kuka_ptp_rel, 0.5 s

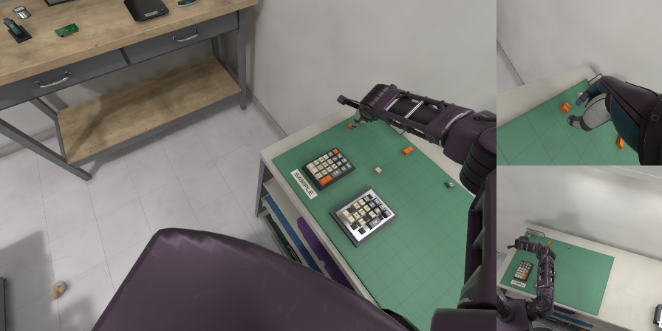R joints 84 19 -117 62 57 -47 81, 655 -110 50, -1 0 -100, 97 -22 -1, 13, tips 12 22 104, 12 57 106, 5 37 62, -8 34 55, -18 33 50. Torso joints 736. Base. Camera 110 26 587, 42 20 -89, 42 -91 0

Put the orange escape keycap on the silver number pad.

PTP_REL {A1 -0.72, A2 -3.16, A3 0.04, A4 -4.99, A5 2.08, A6 -1.77, A7 1.49}
GRIP(12.3)
